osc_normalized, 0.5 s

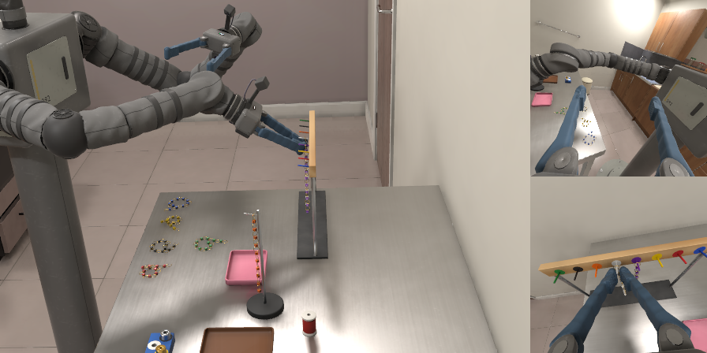R 787 -47 201, 80 21 -56, 26 -97 0, 5. L 452 103 349, -27 -96 -7, -95 25 17, 124. Camera 1223 -1487 871, -31 84 -44, 95 32 -6

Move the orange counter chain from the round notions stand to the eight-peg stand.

[0.000, 0.000, 0.000, 0.000, 0.000, 0.000, 0.79, 0.000, 0.000, 0.000, 0.000, 0.000, 0.000, -1.00]
